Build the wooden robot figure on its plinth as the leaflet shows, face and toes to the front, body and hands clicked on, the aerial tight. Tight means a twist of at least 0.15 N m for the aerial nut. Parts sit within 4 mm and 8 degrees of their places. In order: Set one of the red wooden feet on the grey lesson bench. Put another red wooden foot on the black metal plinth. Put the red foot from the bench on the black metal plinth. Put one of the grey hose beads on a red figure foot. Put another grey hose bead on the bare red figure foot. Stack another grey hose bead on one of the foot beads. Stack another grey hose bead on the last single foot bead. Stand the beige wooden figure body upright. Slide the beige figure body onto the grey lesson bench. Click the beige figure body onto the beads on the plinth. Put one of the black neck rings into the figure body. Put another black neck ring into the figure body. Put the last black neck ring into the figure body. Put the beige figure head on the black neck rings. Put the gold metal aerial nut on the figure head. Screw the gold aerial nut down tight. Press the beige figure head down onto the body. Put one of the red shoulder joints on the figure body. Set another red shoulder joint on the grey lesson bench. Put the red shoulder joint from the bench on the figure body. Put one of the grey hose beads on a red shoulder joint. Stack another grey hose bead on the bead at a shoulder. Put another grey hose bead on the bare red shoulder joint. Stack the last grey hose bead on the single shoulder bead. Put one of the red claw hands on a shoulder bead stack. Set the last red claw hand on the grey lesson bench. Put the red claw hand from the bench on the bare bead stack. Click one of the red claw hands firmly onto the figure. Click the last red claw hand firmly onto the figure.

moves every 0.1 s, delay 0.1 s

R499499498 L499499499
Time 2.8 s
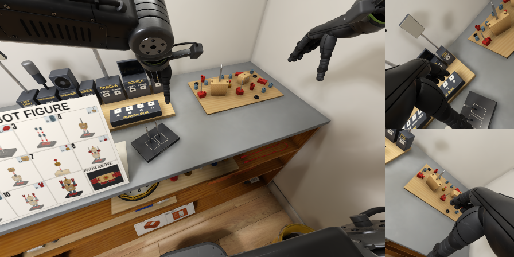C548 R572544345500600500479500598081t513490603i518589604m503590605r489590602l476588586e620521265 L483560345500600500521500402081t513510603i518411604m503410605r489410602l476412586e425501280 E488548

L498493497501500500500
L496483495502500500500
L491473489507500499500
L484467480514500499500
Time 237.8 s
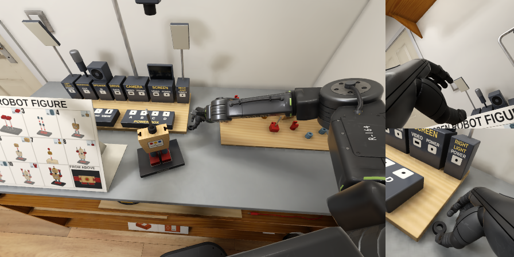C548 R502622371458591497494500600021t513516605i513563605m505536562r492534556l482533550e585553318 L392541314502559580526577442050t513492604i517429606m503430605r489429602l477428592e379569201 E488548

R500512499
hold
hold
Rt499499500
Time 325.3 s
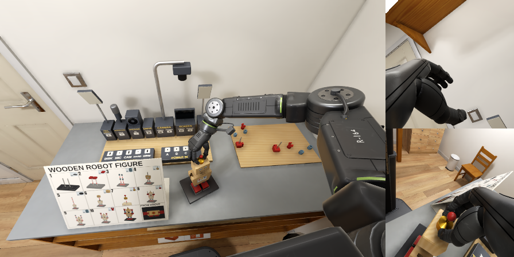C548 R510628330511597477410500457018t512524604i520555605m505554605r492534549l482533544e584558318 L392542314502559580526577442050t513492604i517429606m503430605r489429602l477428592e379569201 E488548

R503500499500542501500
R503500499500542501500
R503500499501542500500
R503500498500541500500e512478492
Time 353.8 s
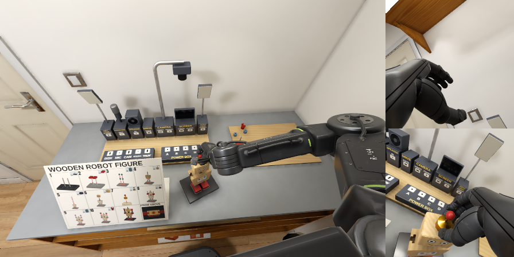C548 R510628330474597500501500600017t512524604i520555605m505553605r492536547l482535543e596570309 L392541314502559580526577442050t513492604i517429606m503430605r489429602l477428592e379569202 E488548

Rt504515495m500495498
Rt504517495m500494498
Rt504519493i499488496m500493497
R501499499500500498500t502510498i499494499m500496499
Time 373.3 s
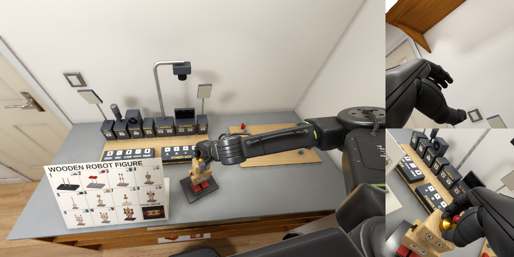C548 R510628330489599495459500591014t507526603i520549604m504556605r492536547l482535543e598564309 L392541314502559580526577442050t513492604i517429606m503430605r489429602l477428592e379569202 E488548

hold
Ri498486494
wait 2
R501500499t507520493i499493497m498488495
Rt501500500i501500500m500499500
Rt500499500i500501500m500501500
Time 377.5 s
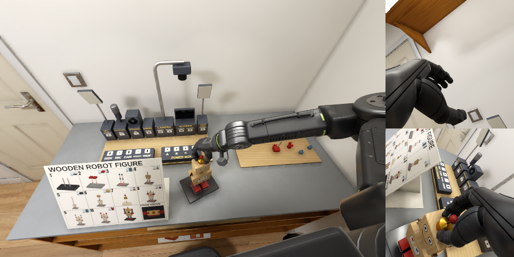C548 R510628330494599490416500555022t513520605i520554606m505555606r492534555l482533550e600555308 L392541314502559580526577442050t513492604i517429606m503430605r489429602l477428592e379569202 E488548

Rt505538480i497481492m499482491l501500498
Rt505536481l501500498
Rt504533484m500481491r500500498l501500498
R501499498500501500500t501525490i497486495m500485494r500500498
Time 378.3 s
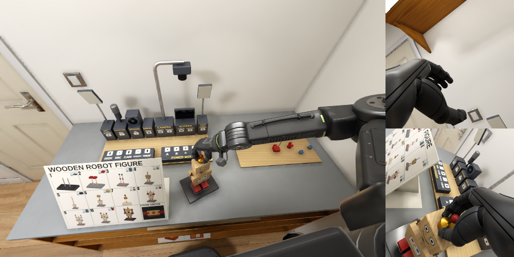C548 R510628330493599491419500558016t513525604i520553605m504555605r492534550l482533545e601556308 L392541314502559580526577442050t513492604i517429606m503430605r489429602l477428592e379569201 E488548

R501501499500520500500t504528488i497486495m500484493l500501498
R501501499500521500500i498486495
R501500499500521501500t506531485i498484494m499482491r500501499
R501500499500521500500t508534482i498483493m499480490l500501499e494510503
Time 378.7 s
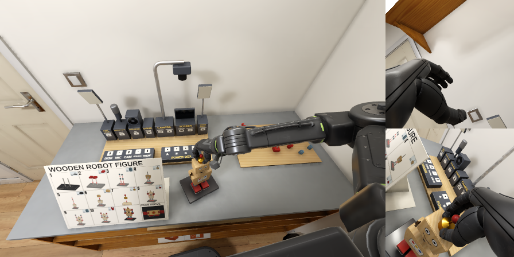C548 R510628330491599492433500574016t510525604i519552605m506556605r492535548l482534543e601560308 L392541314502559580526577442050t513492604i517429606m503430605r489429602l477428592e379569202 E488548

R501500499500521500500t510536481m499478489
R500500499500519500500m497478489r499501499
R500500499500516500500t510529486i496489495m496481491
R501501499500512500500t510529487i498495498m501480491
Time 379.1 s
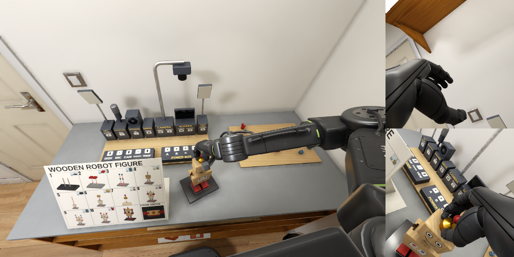C548 R509628330489599494452500588012t509526603i520546603m503556605r492535547l482535542e599564308 L392541314502559580526577442050t513492604i517429606m503430605r489429602l477428592e379569202 E488548

Rt511532483i498495498m502478489
Rt512535481i498493497m502476488
hold
Rt509534481
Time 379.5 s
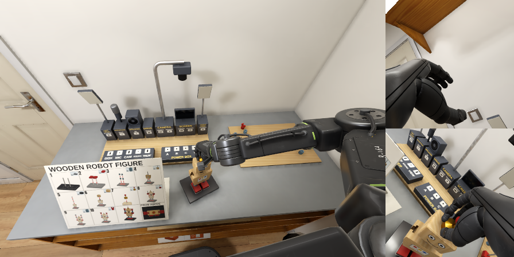C548 R509628330489599496461500592011t510527603i519546603m499556605r491536547l482535542e598565309 L392541314502559580526577442050t513492604i517429606m503430605r489429602l477428592e379569202 E488548

Rt499522486i499486494m502486493
Rt499517490m501489495
Ri497482493
Rt499518489m500488494
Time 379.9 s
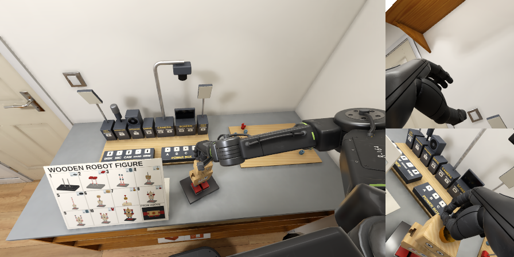C548 R509629330489599496461500592000t519544597i523547604m504544602r491536547l482535542e598566308 L392542314502560580526577442050t513492604i517429606m503430605r489429602l477428592e379569201 E488548

Rt500519488i495481492m500487493
Rt501518488i500479491
hold
Rt500510494i500484493m499493496r500500501l500500501
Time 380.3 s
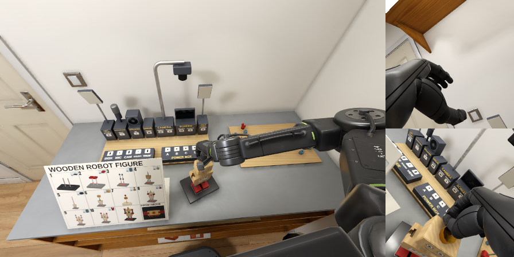C548 R509628330489599496461499592000t516545598i517549605m505543602r491536547l482535542e598565309 L392541314502559580526577442050t513492604i517429606m503430605r489429602l477428592e379569201 E488548

Rt497492503i501500498m500506501r500499503l501499504
Rt496476506i501511500m501516503r500498507l501498506
Rt496472506i501512501m500518503r500499504l500499504
Rt494469506i500509501
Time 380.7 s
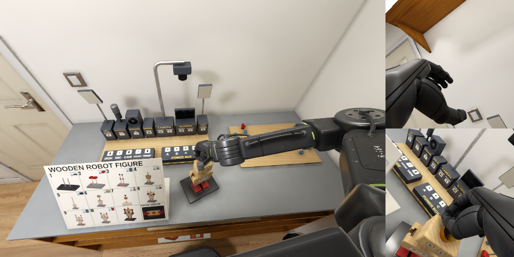C548 R509628330489599496461500592000t517542599i520551605m506549604r491535550l482534546e598565309 L392541314502559580526577442050t513492604i517429606m503430605r489429602l477428592e379569201 E488548

Rt492472503m499505500r500500502l500500501
Rt494485500
Rt499501500m500499500l500500501
Rt501508500m500498500r500500501l500500501
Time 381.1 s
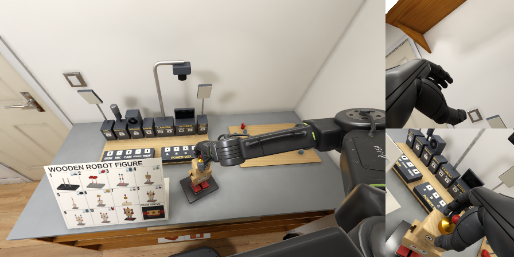C548 R509629330489599496461500592039t511509605i520560606m505562605r491534554l482533548e597566309 L392541314502559580526577442050t513492604i517429606m503430605r489429602l477428592e378569202 E488548

Rr500500501
hold
Rt501502500m500498500l501500501
Rm501498499
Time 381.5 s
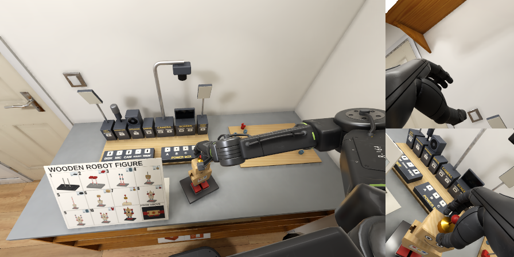C548 R510629330489599495461500592031t512517605i520560606m505562606r491534555l482533549e598566309 L392541314502559580526577442050t513492604i517429606m503430605r489429602l477428592e379569202 E488548

hold
Rm500498499
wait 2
R502498499t500501500m500498500
R503497500500496500500
R503497500500483500500
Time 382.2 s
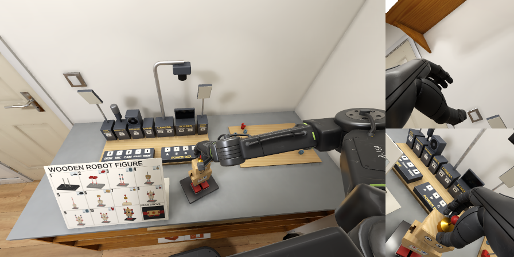C548 R510628330489599495461500592030t512518605i520560606m505560605r491534555l482533550e598566309 L392541314502559580526577442050t513492604i517429606m503430605r489429602l477428592e379569201 E488548

R502498500500468500500e511481495
R501499499500456500500m500501500
R501499500500453500500
R500499501500465501500
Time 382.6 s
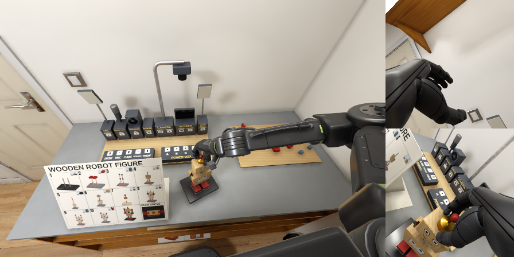C548 R510628329492599491431501573029t512518605i520560606m505559605r491534555l482533550e600561308 L392541314502559580526577442050t513492604i517429606m503430605r489429602l477428592e379569202 E488548

hold
hold
hold
hold
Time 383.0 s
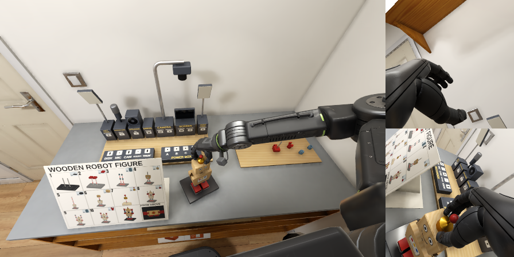C548 R510628330494599490416500555029t512518605i520560606m505560605r491534555l482533550e600555308 L392541314502559580526577442050t513492604i517429606m503430605r489429602l477428592e379569201 E488548

hold
R501499499t500506500i500494500m500495500
hold
Rt500506500i500494500m500495500
Rt500500499i500493500m500495500
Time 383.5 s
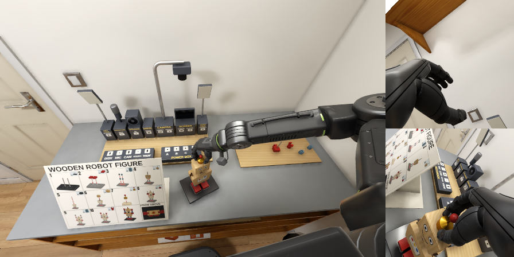C548 R510628330493599490416500555021t512522605i520556606m505556605r491534555l482533550e600555308 L392541314502559580526577442050t513492604i517429606m503430605r489429602l477428592e379569202 E488548

Rt501508498i499495499m500497499
Rt502524492i498489496m499491496r500500498l500500498
Rt505537482i497483492m499485492
Rt506539479i497480491m499483491r500500498
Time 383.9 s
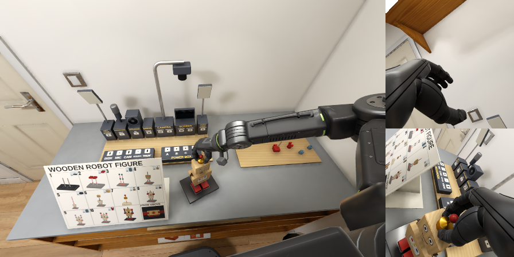C548 R510628330493599490416500555018t512524604i520554606m505554605r491534554l482533549e600555308 L392541314502559580526577442050t513492604i517429606m503430605r489429602l477428592e379569202 E488548

Ri497479491m499482491r500500498l501500498
Rr500500498
R501500498500501500500t506537480i498477490r500500498l501500498
R501500499500505500500i499476490m505485492r500500498l500500498
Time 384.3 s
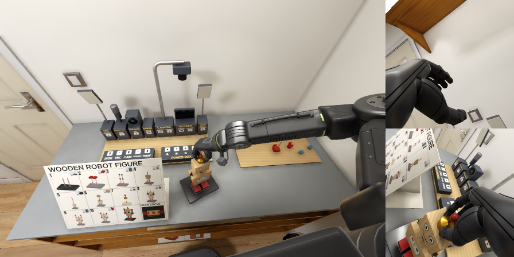C548 R510628330493599490416500555015t512526604i518555606m499551604r492534552l483533547e600555308 L392541314502559580526577442050t513492604i517429606m503430605r489429602l477428592e379569202 E488548

R501500499500509500500
R501501498500514500500t504534481i491474488m503492496r500500498l500500498
R500501497500518500500
R500501497500520500500r500501498l500501498
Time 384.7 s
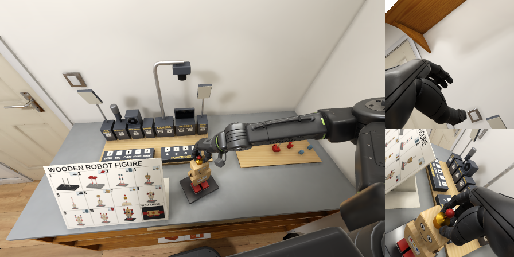C548 R510628330492599491423500564010t512528603i525555606m505547602r492534550l482533545e601557307 L392541314502559580526577442050t513492604i517429606m503430605r489429602l477428592e378569201 E488548

R499500497500521500500e497512501
R499500498500521501500t508532482i491473487
R499500498500521501500
R499500498500521500500t511532482r500501499l500501500
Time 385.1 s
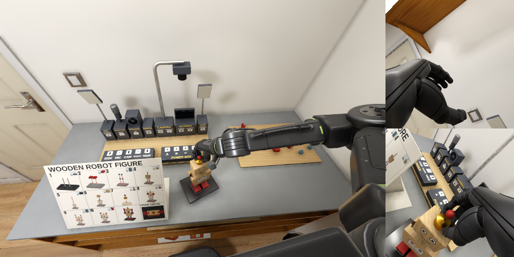C548 R510628330490599493440500580009t507530602i524555606m504548603r492535548l482534543e601561307 L392541314502559580526577442050t513492604i517429606m503430605r489429602l477428592e378569202 E488548

R499500498500519500500
R499500498500516500500t513533482i494471486m500490496
R499500496500511500500t507521487i498488495m499486493r500501499
Rt505518488e495499504
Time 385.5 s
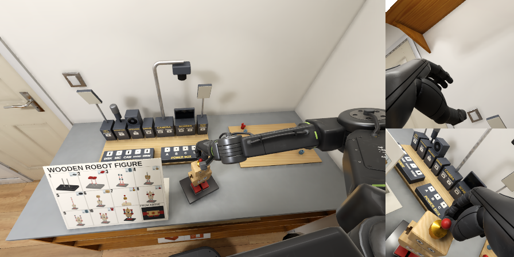C548 R510628330489599495458500591000t512544598i518540601m505547603r492536547l482535543e598565308 L392541314502560580526577442050t513492604i517429606m503430605r489429602l477428592e378569201 E488548

Rt505519488i498489496m498485493
Rt506520487i499488495m498484493
Ri498488494m498484492
Rt506522485i497488493m498483491
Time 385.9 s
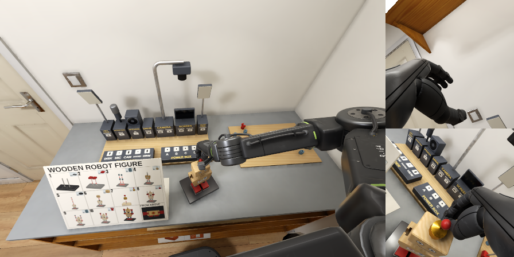C548 R510628330488599496461499592000t511544599i518540603m505547603r492536547l482535543e597565309 L392541314502559580526577442050t513492604i517429606m503430605r489429602l477428592e378569201 E488548

Rt506521486
Rt504511494i499495497m501491495r500499501l500500501
Rt501489503i501509501m500505500r500499503l500499503
Rt500473506i501517502m501515502r500498507l500498504
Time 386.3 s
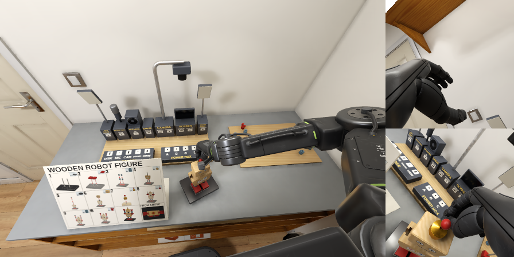C548 R510628330488599496461500592000t513547598i519541603m505545603r492536547l482535544e597564308 L392541314502560580526577442050t513492604i517429606m503430605r489429602l477428592e379569201 E488548

Rt500469507i501518503m500514503r500499504l501498505
R499500496t501465507m501512503
Rt503467505i500506501r500500502l501499502
Rt505469503l500500502
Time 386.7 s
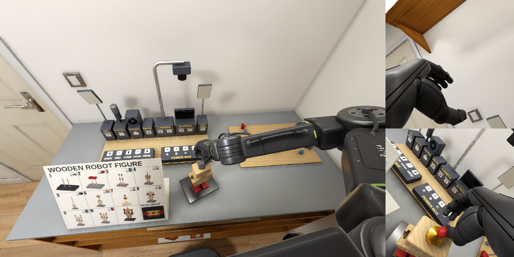C548 R510627330489599496461499592018t509529602i521559605m505560606r492534552l482533549e597564309 L392541314502559580526577442050t513492604i517429606m503430605r489429602l477428592e379569201 E488548

Rt508474501l500500501
Rt509478501r500500502
Rt511482501
Rt512485501
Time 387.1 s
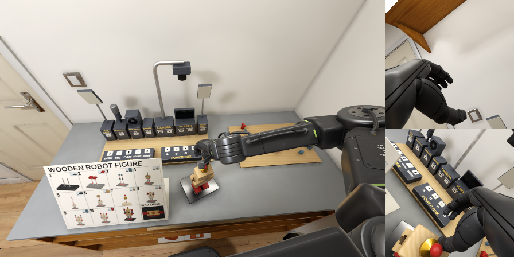C548 R510627330489599495460500592035t507513604i520560606m505561606r492534555l482533550e597564309 L392541314502559580526577442050t513492604i517429606m503430605r489429602l477428592e379569201 E488548

Rt513488501
Rt514491501
Rt514493501
Rt515494501
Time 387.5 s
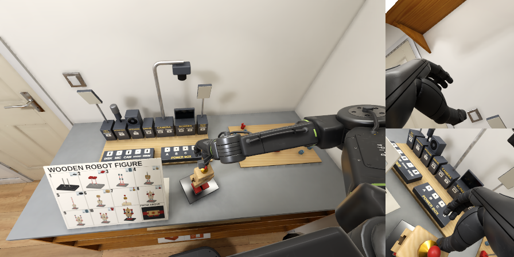C548 R510627330489599495460500592037t509511605i520560606m505561606r492534556l482533550e597564309 L392541314502559580526577442050t513492604i517429606m503430605r489429602l477428592e378569201 E488548

Rt515494500
Rt515494500
Rt515495500
Rt515495500
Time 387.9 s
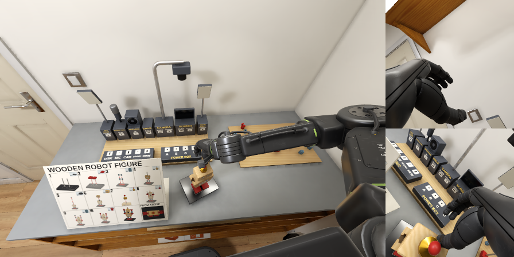C548 R510627330489599495460500592033t510515605i520560606m505561606r492534556l482533550e597563309 L392541314502559580526577442050t513492604i517429606m503430605r489429602l477428592e378569201 E488548

Rt515495500
Rt515494500
hold
hold
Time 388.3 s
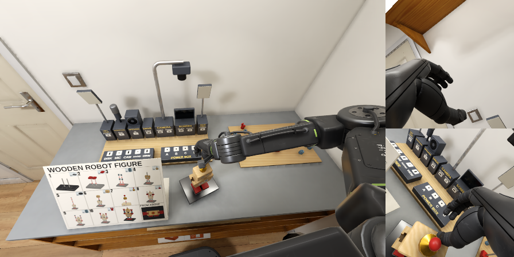C548 R510627330489599495460500592029t513519604i520560606m505561606r492534556l482533550e597564309 L392541314502559580526577442050t513492604i517429606m503430605r489429602l477428592e378569201 E488548

hold
Rt513491500
Rt513490500
R498504495t513491500
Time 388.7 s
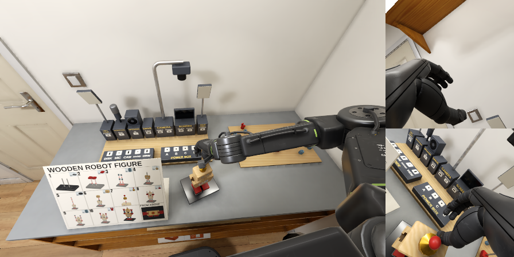C548 R510627330489599495460500592028t513519604i520560606m505561606r492534556l482533550e597564309 L392541314502559580525577442050t513492604i517429606m503430605r489429602l477428592e378569201 E488548

R499503495
R499502495500491500500t513490501
R499502495500476500500
R498502495500461500500
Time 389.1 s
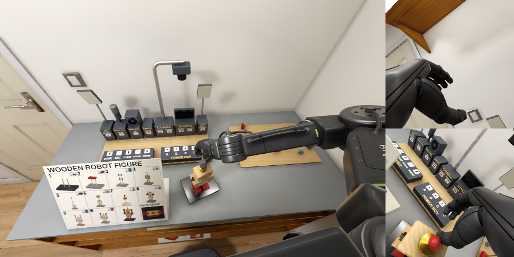C548 R510627330490599494456501590029t514519604i520560606m505561606r492534556l482533550e598563308 L392541314502560580526577442050t513492604i517429606m503430605r489429602l477428592e378569201 E488548

R498503495500452501500t511491501
R498502496501458502500t508491500e500478502
R499502498501474502500t506490500
Rt504490501
